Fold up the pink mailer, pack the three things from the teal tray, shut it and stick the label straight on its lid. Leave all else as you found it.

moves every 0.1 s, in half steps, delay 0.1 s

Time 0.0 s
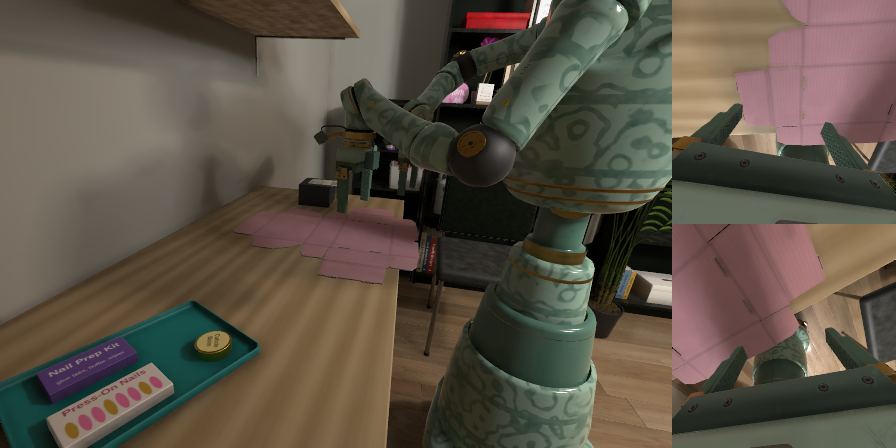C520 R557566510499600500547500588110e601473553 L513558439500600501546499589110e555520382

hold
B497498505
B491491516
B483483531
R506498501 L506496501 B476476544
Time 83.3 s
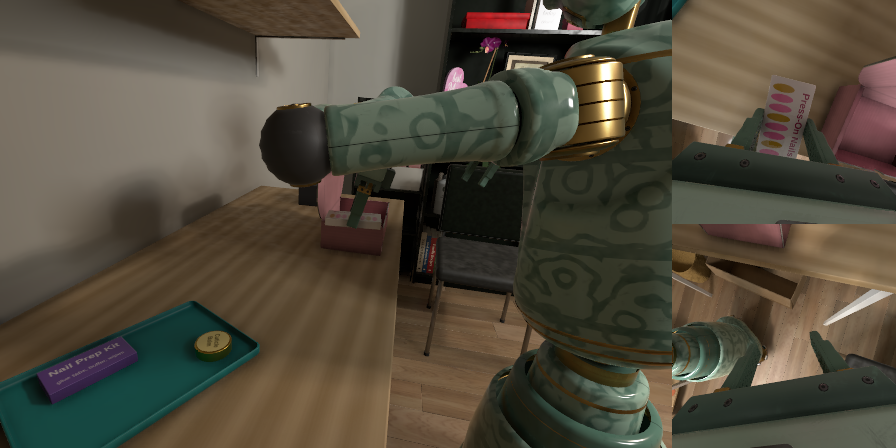C520 R606556508455588488474500596070e702504505 L513560421474596503512501599054e490516358

L529502612e519496611
L520504612502502499500e527508601
L514504614502504499500e534514594
L511504613e543516589
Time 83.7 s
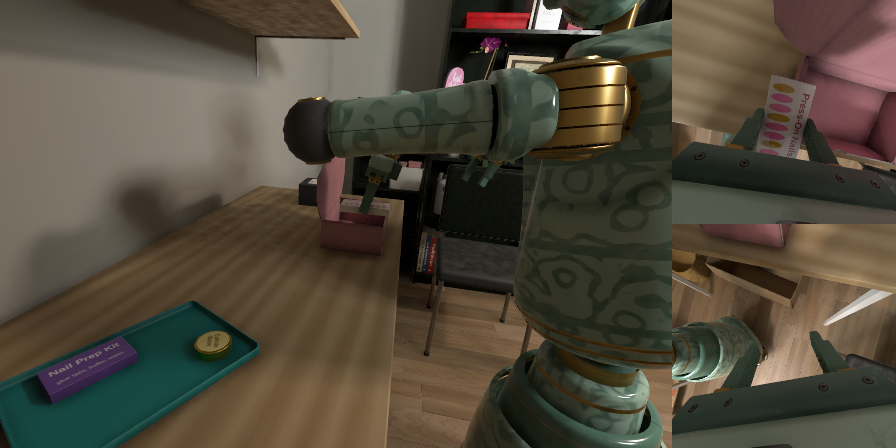C520 R606556508455588487474500596070e702504505 L520561446474597504518501598054e494515383

L511504613502502499500e550518585
L511504613e557518585
L509508610503502501500
L502526595504502500500
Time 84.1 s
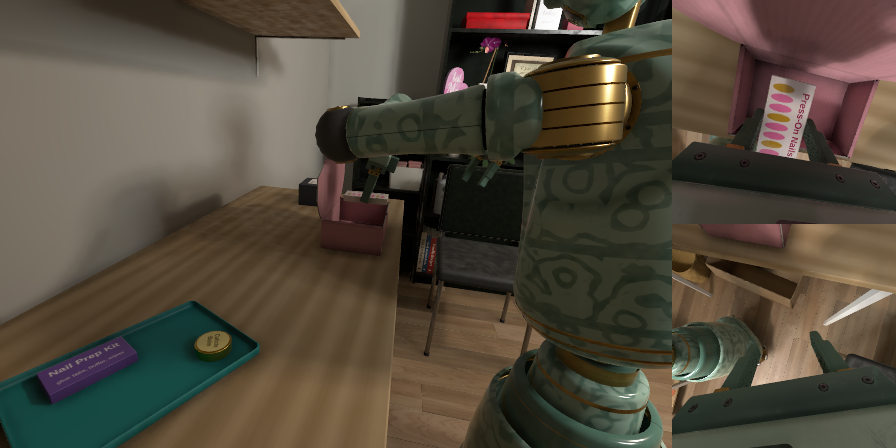C520 R606556508455588487474500596070e702504505 L523562471475597504520502598054e505517404

L497548572504502500500
L493568537e538552516
L490580511e524560497
L492584498502500499500
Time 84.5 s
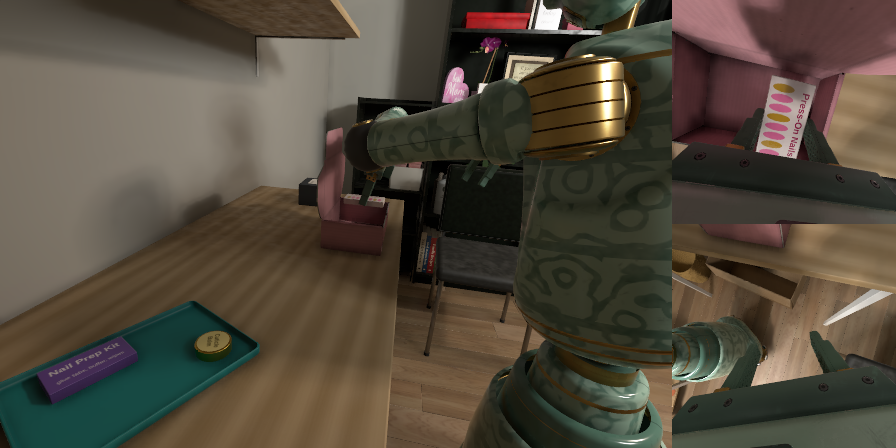C520 R606556508455588487474500596070e702504505 L523571487474597505522501598054e517524414

L495580496
L496558498
L498530497
L498510497
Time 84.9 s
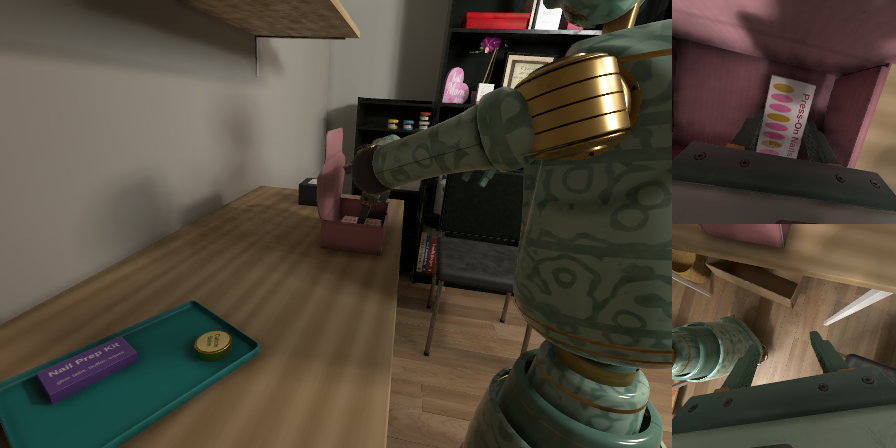C520 R606556508455588487474500596070e702504505 L523587487475597505522500598054e521534413

hold
hold
hold
hold
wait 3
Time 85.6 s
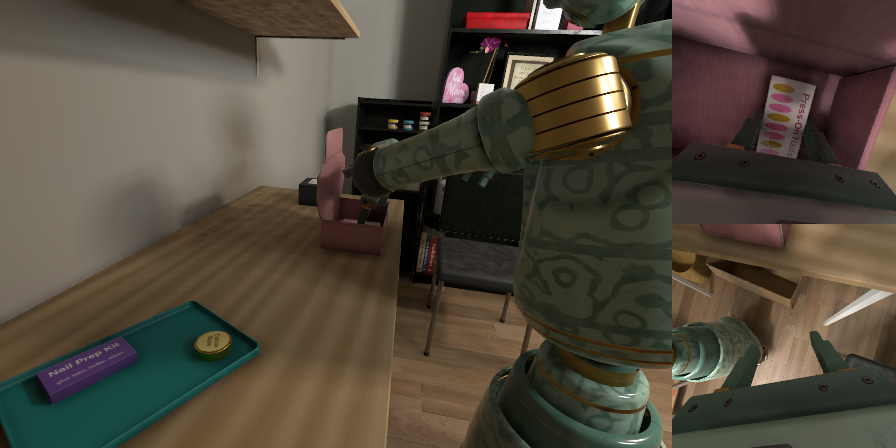C520 R606556508455588487474500596070e702504505 L522588487475597506522500598054e521534413

hold
L499498498500500500512
hold
hold
L502500499
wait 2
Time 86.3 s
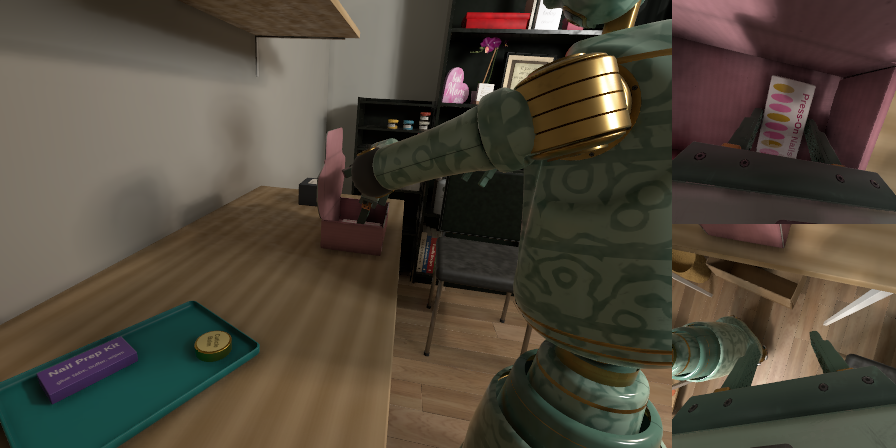C520 R606556508455588487474500596070e702504505 L522588487475597506522500598066e521534412

L502474499
L506428499
L508398498
L508390498
